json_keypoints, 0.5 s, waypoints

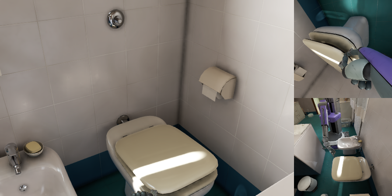R 597 448 455, 34 86 39, 14 36 -92, 0, tips 32 78 94, 28 112 115, 5 29 74, -8 26 69, -19 29 64. Camera 538 -154 1115, 7 86 -50, 100 -8 0
{"arm": {"points": [557.2, 344.9, 408.3, 596.0, 444.2, 464.2, 598.8, 451.5, 445.8], "thumb": [32.3, 78.2, 94.5], "index": [28.1, 112.3, 114.7], "middle": [5.4, 28.7, 74.1], "ring": [-7.8, 26.0, 68.6], "little": [-19.0, 28.6, 64.4]}}

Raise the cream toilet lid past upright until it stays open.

{"arm": {"points": [556.6, 360.1, 421.1, 587.0, 443.0, 503.0, 591.4, 454.5, 487.3], "thumb": [32.2, 78.1, 94.4], "index": [30.2, 96.2, 119.7], "middle": [5.4, 28.6, 74.6], "ring": [-8.1, 26.1, 68.2], "little": [-18.2, 28.8, 64.5]}}
